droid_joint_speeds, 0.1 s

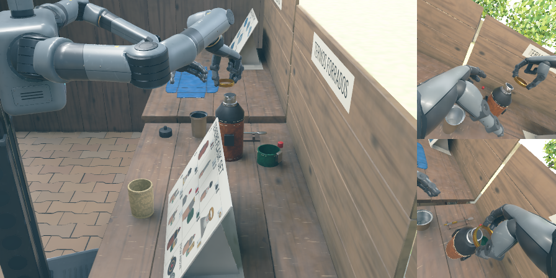R joints 76 55 -61 88 -109 65 -147, 631 -65 294, 0 0 -100, 95 31 0, 50, tips 17 12 124, 26 78 125, 6 79 124, -14 43 57. L joints 54 85 -73 113 -113 -3 -90, 549 100 257, 15 -89 -43, -99 -14 -4, 96, tips 17 18 120, 30 -112 120, 6 -115 119, -19 -118 115. Torso joints 666. Base. Camera 176 -1299 750, 27 85 -46, 95 -31 -1

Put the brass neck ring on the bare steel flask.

[-0.17, -0.26, -0.02, -0.44, 0.31, -0.35, -1.02, 0.63, 0.000, 0.000, 0.000, 0.000, 0.000, 0.000, 0.000, 0.000, 0.000, 0.000, 0.000, 0.000, 0.87, -0.72, -1.07, -0.77, -0.64, -0.53, 0.87, 0.00, 0.000, 0.000, 0.000, 0.000, 0.000, 0.000, 0.000, 0.000, 0.000, 0.000, 0.000, 0.000, 0.001, 0.000, 0.000, 0.00]
